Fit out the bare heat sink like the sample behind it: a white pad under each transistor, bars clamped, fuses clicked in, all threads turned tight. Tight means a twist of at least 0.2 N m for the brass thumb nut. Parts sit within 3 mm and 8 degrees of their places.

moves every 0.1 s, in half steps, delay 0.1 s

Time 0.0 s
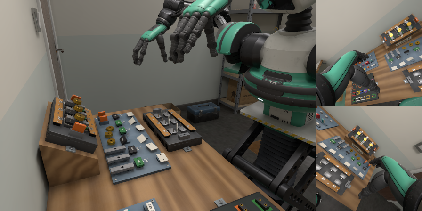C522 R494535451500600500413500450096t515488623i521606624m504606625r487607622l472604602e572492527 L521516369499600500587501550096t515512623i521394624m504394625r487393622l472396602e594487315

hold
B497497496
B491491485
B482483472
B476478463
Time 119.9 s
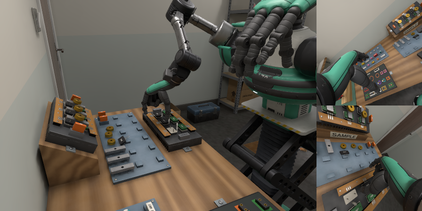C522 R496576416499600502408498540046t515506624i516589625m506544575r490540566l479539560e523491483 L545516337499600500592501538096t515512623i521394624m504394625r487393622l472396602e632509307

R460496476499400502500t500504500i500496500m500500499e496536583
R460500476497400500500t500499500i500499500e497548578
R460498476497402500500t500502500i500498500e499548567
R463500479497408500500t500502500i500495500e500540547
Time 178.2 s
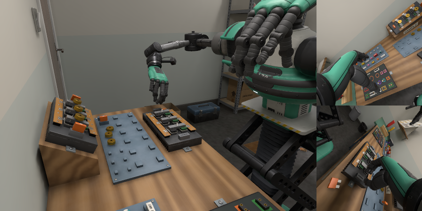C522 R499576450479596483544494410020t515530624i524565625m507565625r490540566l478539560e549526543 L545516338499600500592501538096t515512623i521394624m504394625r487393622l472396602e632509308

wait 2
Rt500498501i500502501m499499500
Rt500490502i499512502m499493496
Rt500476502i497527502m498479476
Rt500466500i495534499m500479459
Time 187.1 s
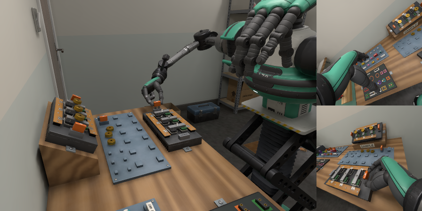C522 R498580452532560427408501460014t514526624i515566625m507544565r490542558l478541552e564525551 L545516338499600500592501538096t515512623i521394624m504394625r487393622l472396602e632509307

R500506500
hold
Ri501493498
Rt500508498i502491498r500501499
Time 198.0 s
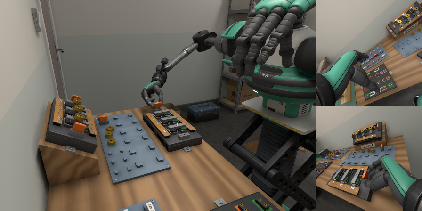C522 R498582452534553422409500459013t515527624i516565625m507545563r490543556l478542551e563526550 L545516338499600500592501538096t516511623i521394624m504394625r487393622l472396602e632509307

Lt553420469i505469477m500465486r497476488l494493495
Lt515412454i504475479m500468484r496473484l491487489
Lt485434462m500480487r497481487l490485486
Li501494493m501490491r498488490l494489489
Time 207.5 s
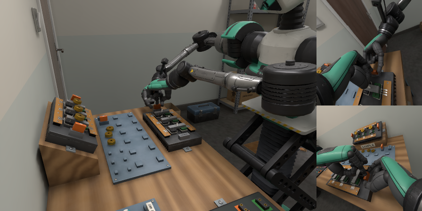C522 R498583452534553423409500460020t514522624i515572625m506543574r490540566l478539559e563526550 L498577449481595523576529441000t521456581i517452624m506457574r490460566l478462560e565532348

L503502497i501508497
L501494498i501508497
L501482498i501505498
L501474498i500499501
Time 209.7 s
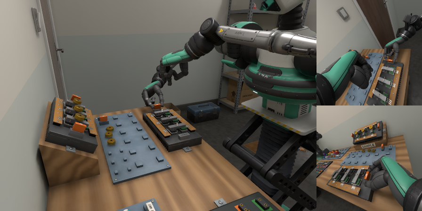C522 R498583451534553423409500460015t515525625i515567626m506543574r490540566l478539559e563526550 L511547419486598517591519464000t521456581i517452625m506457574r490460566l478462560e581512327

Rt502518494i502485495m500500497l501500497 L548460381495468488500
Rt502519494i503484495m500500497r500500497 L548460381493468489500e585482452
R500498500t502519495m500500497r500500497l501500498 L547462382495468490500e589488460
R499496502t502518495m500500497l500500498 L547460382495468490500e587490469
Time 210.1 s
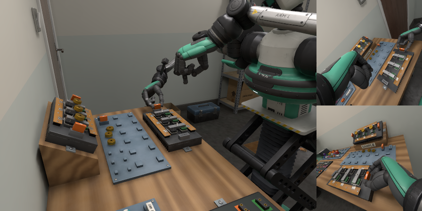C522 R498583451534553423409500460013t515527624i516565625m506543570r490540562l479539556e563526550 L523538391490599511599511488000t521456581i517452625m506457574r490460566l478462560e603508313

R500494500t502519495i502484495m500500497r500500497l500500498 L548460381493468489500
L547460380492468491500
Rm500500497r500501497l500501498 L548460381494468492500
L547460385494468492500
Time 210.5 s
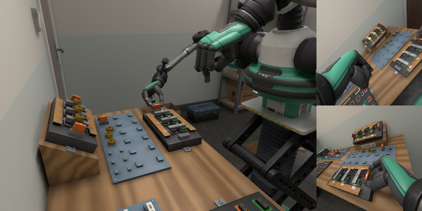C522 R498583451534553423408500460013t514527624i516565625m506544567r490540559l479539554e563526550 L532530369493600506600506508000t521456581i517452625m506457574r490460566l478462560e617508309

Rm500500497l500501498 L545462391494470492500
L537466403494474495500
Rm500501498r500501499l500501499 L530474421494478495500e540498499
L523482441495484496500e528498500
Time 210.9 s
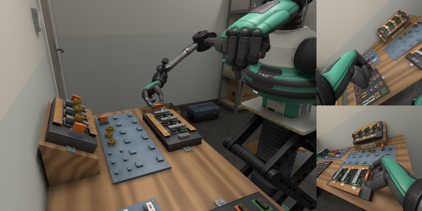C522 R498582451534553423408500460013t514527624i515565625m506544564r490541557l478541552e563526550 L541523347497600502596503528000t521456581i517452625m506457574r490460566l478462560e630511307

L516486459497490497500
Rt504519495m500501500r499501499l500501499 L509492476498494499500
L503496490498496499500
hold
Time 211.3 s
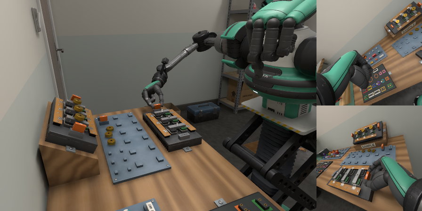C522 R498582451534553423408500460013t514527624i515565625m506545563r490542556l478542551e563526550 L545520338498600500593502536000t521456581i517452625m506457574r490460566l478462560e634511307

hold
R499498502
R500500500t503514497i502488497r500501500 L501500498
R500502500t501505499i501496499r500501500
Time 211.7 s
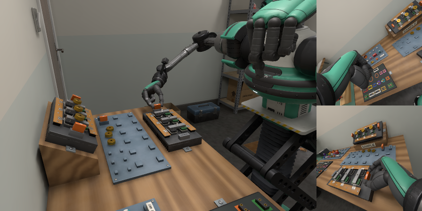C522 R498582451534553423409500460014t514527624i515565625m506545563r490542556l478542551e563526550 L545520338499600500593501537000t521456581i517452625m506457574r490460566l478462560e634510307

Rt500499500i500501500r500499500
R500500500i500501500r500499500
Rt500498500i500502500
Rt500498500i500502500
Rt500495500i500505500m500499502r500500501l500499501
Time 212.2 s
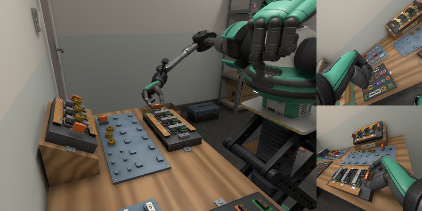C522 R498583451534553423409500460017t515524625i515567625m506545563r490542556l478542551e563526550 L545520337499600500593501537000t521456581i517452625m506457574r490460566l478462560e634510307

Rm500499505r500499504l501497503
Rt500498500m500500506l501497504
Ri500502500m500500506r500499507l501499505
R500498500m500500506l500500503
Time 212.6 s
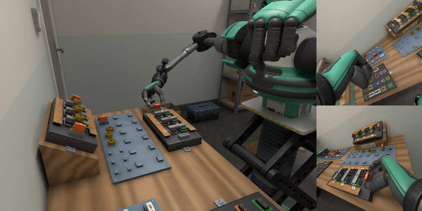C522 R498583451534553423409500460023t514520625i515572625m506544567r490541559l478540553e563526550 L545520337499600500593501537000t521456581i517452625m506457574r490460566l478462560e634511307

R500486500m500499505r500500504l500500502
R500472500r500500502l500500502
R502464501r500500502
R502462501l501500502
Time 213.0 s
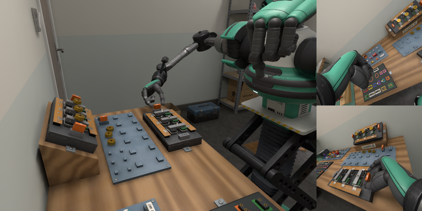C522 R498580451534553423408500460023t515520625i515573625m506544574r490540564l478539557e564526550 L545520337499600500593501537000t521456581i517452625m506457574r490460566l478462560e634511307

R500468500
R500478500
Rl500500501
hold
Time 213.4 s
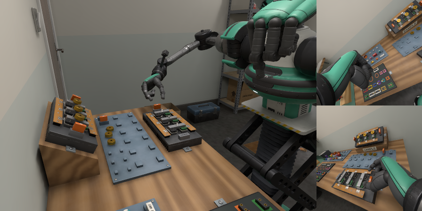C522 R498574451534553423408500460023t515520625i515573625m506543574r490540566l479539559e566524551 L545520337499600500593501537000t521456581i517452625m506457574r490460566l478462560e634511307

hold
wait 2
R501498498
hold
hold
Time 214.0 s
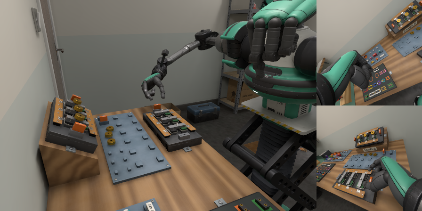C522 R498573451534553423408500460023t515520625i515573625m506543574r490540566l478539560e566524551 L545520337499600500593501537000t521456581i517452625m506457574r490460566l478462560e634511307

hold
Rt500499500i500501500m500500501
Rt500493501i501510502m499501512
Rt500481501i502520501m498511532
Rt500473499i504526499m498539546
Rt501475497i506522497m500560537
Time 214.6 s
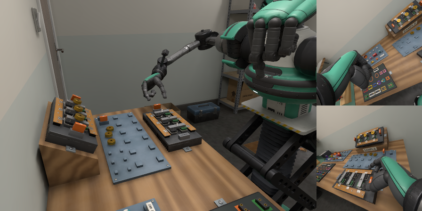C522 R498573451534553423408500460045t514508626i517588627m505548597r490540566l478539560e566524551 L545520337499600500593501537000t521456581i517452625m506457574r490460566l478462560e634511307

Ri506513497m502549518
Ri504505499m502528503
hold
hold
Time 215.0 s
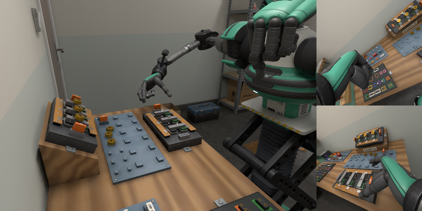C522 R498573451534553423408500460096t515488623i523606624m506604626r490540566l478539560e566524551 L545520337499600500593501537000t521456581i517452625m506457574r490460566l478462560e634511307

hold
R485498496503494515500t500508502i500498501m500498500
R471496488506486534500t500513502i500493501m500493500
R457496482508480549500t500516501i500489501m500489500
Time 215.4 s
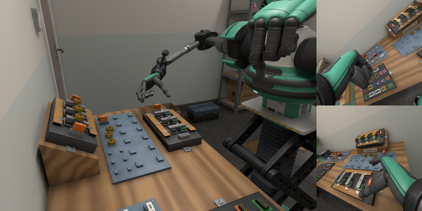C522 R495573450532558425411491455093t515494624i523603625m506603626r490540566l478539560e563525550 L545520338499600500593501537000t521456581i517452625m506457574r490460566l478462560e634511307

R451496480512476554500t500512500i500488500m500489500
R449496480515474557500t500510500i500489500m500489500
R450496482516470555500t499511500i500489500m500488500
R451494480517468554500t500514500i500488500m500488500
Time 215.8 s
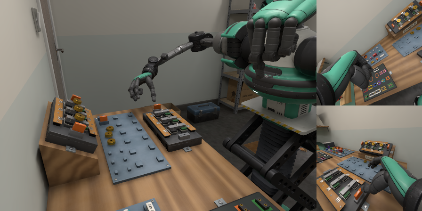C522 R486573447520573435428466440067t515508625i523589626m506590626r490540566l478539560e556526547 L545520337499600500593501537000t521456581i517452625m506457574r490460566l478462560e634511307

R450496479519468552500t500512500i500489500m500488500
R450496479520466551500t500510500i500489500m500488500
R451496480521464549500t500509500i500488500m500487500
R451496480525462548500t500508500i500488500m500488500
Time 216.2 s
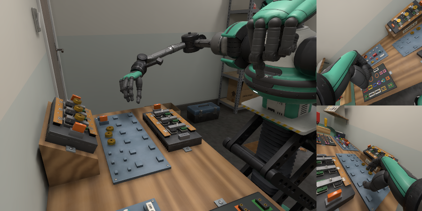C522 R475573443505586449461455420038t515522625i523575626m506575626r490540566l478539560e545527541 L545520337499600500593501537000t521456581i517452625m506457574r490460566l478462560e634511307

R450498479527462546500t500504499i500497499m500497499e448492453
R451496477528462542500t500501500i500498500m500498500e447488448
R453496478529460540500t500502499i500498499m500498499e448486443
R453498478533460538500t501509498i500494499m500494499r500500498l501500498
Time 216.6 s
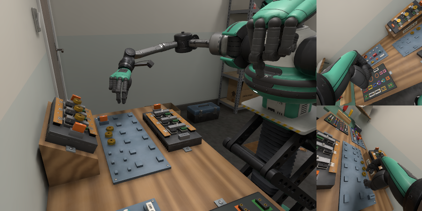C522 R464573439489593465499465406025t515527624i523568625m506568625r490540566l478539560e534526531 L545520337499600500593501537000t521456581i517452625m506457574r490460566l478462560e634510307

R450502479534460537500t500500499i501500500m501500500r500500501l501500500
R453506478534464531500t500504499i500499500m500498499r500500499l500500499
R457516480531468526500t499496502i500501501m500501501r500500501l500500501
R466530484520480517500t500503500i500498500m500497500r500500499
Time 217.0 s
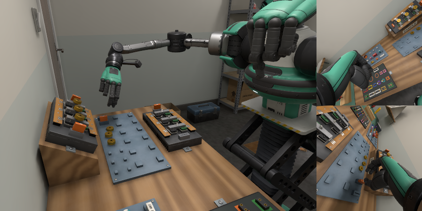C522 R453574435473595482531491405018t515532623i524565625m506565624r490540565l479539559e524524517 L545520337499600500593501537000t521456581i517452625m506457574r490460566l478462560e634510307

R475540489511490509500t501509498i499495499m500495499r500500497l500500498
R484534494t500498500i500501500m500501500r500500501l500500501
R491522498i500502501l500500501
R497512500m500503501r500500502
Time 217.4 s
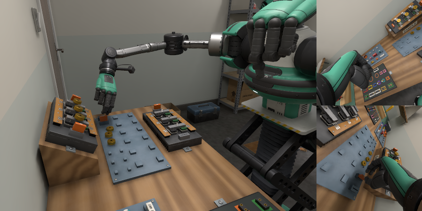C522 R448581433469594487539500408014t515534623i523563625m506563625r490540565l478539559e520525507 L545520337499600500593501537000t521456581i517452625m506457574r490460566l478462560e634510307

hold
hold
hold
hold
R494504498506502487500
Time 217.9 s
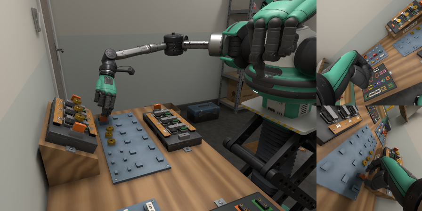C522 R448582433469594487539500408021t515529624i523565626m506565625r490540566l478539560e520526507 L545520337499600500593501537000t521456581i517452625m506457574r490460566l478462560e634510307

R490512497509502474500
R491518495508502478500e482502440
R494520498
R496512499
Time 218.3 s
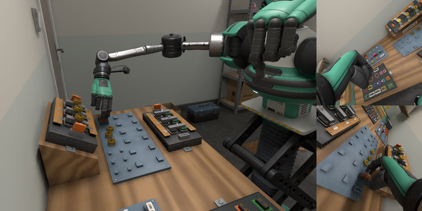C522 R447585433481598492537500407021t515529624i523565626m506564625r490540566l478539560e517527498 L545520337499600500593501537000t521456581i517452625m506457574r490460566l478462560e634511307

R499508502t500503500i500496499m500497500
Rt500505500i500493499m500495500
Ri500494500m500495500
Rt500504500i500496500m500495500
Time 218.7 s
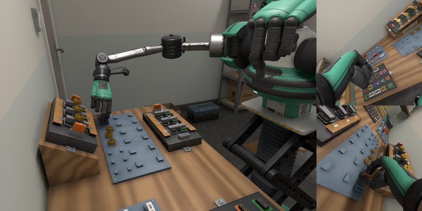C522 R447586433481598492537500407012t515533624i524559625m506560625r490540566l478539560e516528496 L545520338499600500593501537000t521456581i517452625m506457574r490460566l478462560e634511307

Rt500504500i500496500m500495500
Ri500495500m500495500
Rt500499500i500495500m500495500
Rt500504499i500498499m500498499
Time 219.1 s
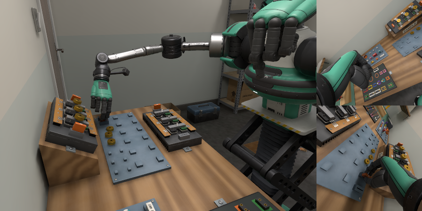C522 R447586433481598492537500407007t515535625i524556626m506556626r490540566l478539560e516528497 L545520337499600500593501537000t521456581i517452625m506457574r490460566l478462560e634511307

R500500500t501514496i499496498m500495497r500500497l500500498
Rt502522491i498493496m499493495l501500497
Rt502522491i498491496m499491495r500500497
Rt502521492i498489496m499489495r500500497l501501497
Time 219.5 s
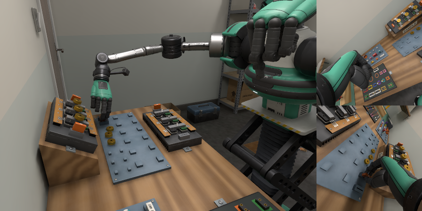C522 R447586433481598492537500407004t515537624i524556625m506556625r490540564l479539558e516528497 L545520337499600500593501537000t521456581i517452625m506457574r490460566l478462560e634511307

Rt502519493r500500497
Rr500500497l500500498
Rt502514495i498493497m499492496r500500497l500500498
R500496500l500500498
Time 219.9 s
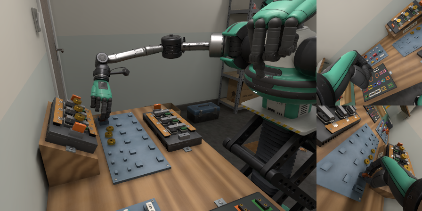C522 R447586433481598492537500407004t515536624i524555625m506555625r490540560l479540555e516528496 L545520337499600500593501537000t521456581i517452625m506457574r490460566l478462560e634511307

R502482501r500501497l500501498
R506462500l500501498
R521438497
R542426491
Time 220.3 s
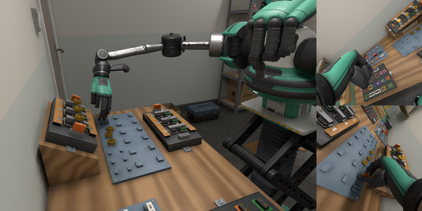C522 R447581433481598492537500407004t515536624i524556625m506555625r490541557l478541552e517526498 L545520337499600500593501537000t521456581i517452625m506457574r490460566l478462560e634511307

R572446474r499501499l500501499e517466554
R594478457500498500500e518472550
R608498447i498492497r500502499
R610502444t502517494i498491497
